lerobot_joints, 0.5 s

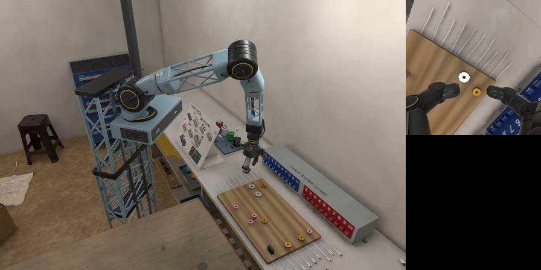R joints -2 65 30 112 -77 27 16, 558 260 133, -1 0 -100, 25 97 0, 46, tips 0 -36 158, 30 124 157, 0 34 160, -30 123 159. Torso joints 795. Base. Camera 758 -1016 1156, -30 79 -53, 94 34 -2
{"j1.pos": -2.2, "j2.pos": 64.6, "j3.pos": 29.6, "j4.pos": 112.4, "j5.pos": -76.8, "j6.pos": 27.0, "j7.pos": 15.8, "grip.pos": 30, "thumb_x.pos": 0.0, "thumb_y.pos": -35.7, "thumb_z.pos": 157.6, "index_x.pos": 30.3, "index_y.pos": 124.1, "index_z.pos": 156.9, "middle_x.pos": 0.0, "middle_y.pos": 33.5, "middle_z.pos": 160.1, "ring_x.pos": -30.3, "ring_y.pos": 122.7, "ring_z.pos": 158.8, "t1.pos": 795.2, "forward.pos": 0.0, "left.pos": 0.0, "turn_left.pos": 0.0}

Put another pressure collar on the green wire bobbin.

{"j1.pos": -2.4, "j2.pos": 72.0, "j3.pos": 24.3, "j4.pos": 106.8, "j5.pos": -82.8, "j6.pos": 23.1, "j7.pos": 17.3, "grip.pos": 30, "thumb_x.pos": 0.0, "thumb_y.pos": -36.0, "thumb_z.pos": 157.6, "index_x.pos": 30.3, "index_y.pos": 124.2, "index_z.pos": 156.8, "middle_x.pos": 0.0, "middle_y.pos": 33.7, "middle_z.pos": 160.0, "ring_x.pos": -30.3, "ring_y.pos": 125.1, "ring_z.pos": 156.7, "t1.pos": 796.1, "forward.pos": 0.0, "left.pos": 0.0, "turn_left.pos": 0.0}
